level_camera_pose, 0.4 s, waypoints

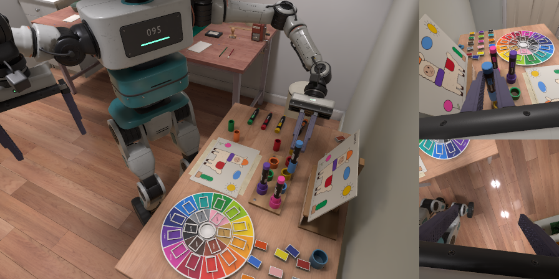R -377 422 438, 0 100 0, -81 0 -59, 128. L 259 590 566, -36 51 -78, -91 0 42, 19. Base. Camera 759, -2 70 72, 100 2 0
R406606360500600500419500441128 L565648392464551422409500542019 B500500500

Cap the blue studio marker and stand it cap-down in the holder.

L556651381461552424411500546000
